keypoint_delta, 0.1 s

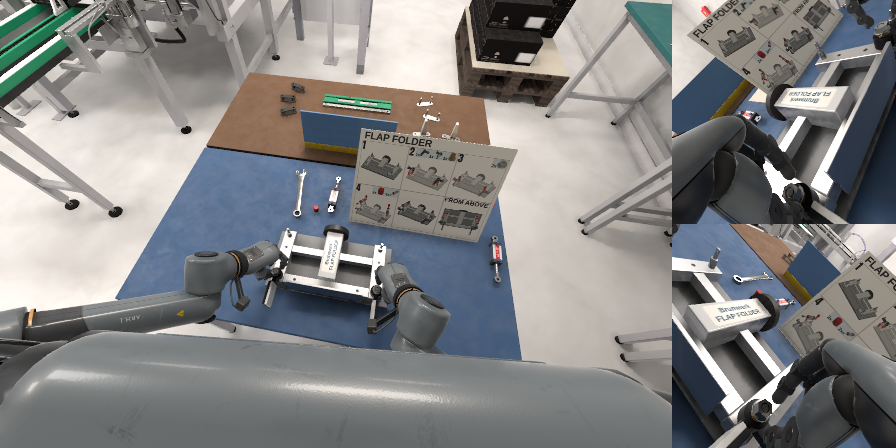R 124 678 200, 1 100 5, -15 -4 99, 11, tips 17 27 124, 25 66 125, 6 44 75, -13 40 67. L -167 688 255, 4 100 4, -66 5 -75, 11, tips 17 -27 123, 25 -66 124, 6 -44 75, -13 -40 66. Base. Head 4 60. Camera 778, 0 87 50, 100 0 0

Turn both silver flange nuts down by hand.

R500500500500500504501500495t501499500i500500500m500500499r500500500 L501500500503500503497500497t500500500i500501500m500500500r500500500
